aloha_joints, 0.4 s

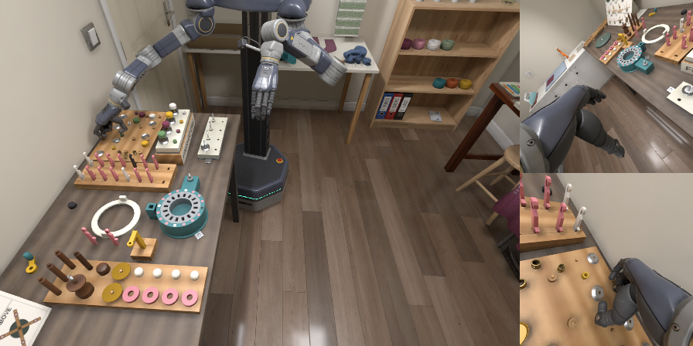R joints 46 66 -71 64 29 -76 60, 636 -409 890, 0 0 -100, 70 -71 0, 29, tips 16 17 107, 16 78 108, 6 43 74, -10 40 66, -22 39 60. L joints 41 82 -56 94 56 -97 38, 560 203 1097, 0 0 -100, -100 0 0, 96, tips 15 12 123, 21 -106 124, 4 -106 125, -13 -107 122, -28 -104 102. Torso joints 567. Base. Camera 1361 421 1629, -67 -18 -72, -27 96 1
[0.713, 1.432, -0.975, 1.634, 0.977, -1.689, 0.669, 1.00, 0.015, 0.012, 0.123, 0.021, -0.106, 0.124, 0.004, -0.106, 0.125, -0.013, -0.107, 0.122, -0.028, -0.104, 0.102, 0.805, 1.158, -1.235, 1.117, 0.500, -1.321, 1.053, 0.30, 0.016, 0.017, 0.107, 0.016, 0.078, 0.108, 0.006, 0.043, 0.074, -0.010, 0.040, 0.066, -0.022, 0.039, 0.060, 0.567, 0.000, 0.000, 0.000]

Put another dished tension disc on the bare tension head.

[0.713, 1.432, -0.975, 1.635, 0.977, -1.689, 0.669, 1.00, 0.015, 0.012, 0.123, 0.021, -0.106, 0.124, 0.004, -0.106, 0.125, -0.013, -0.107, 0.122, -0.028, -0.104, 0.102, 0.803, 1.152, -1.238, 1.116, 0.492, -1.315, 1.058, 0.30, 0.016, 0.017, 0.107, 0.016, 0.078, 0.108, 0.006, 0.043, 0.074, -0.010, 0.040, 0.065, -0.021, 0.039, 0.059, 0.567, 0.000, 0.000, 0.000]
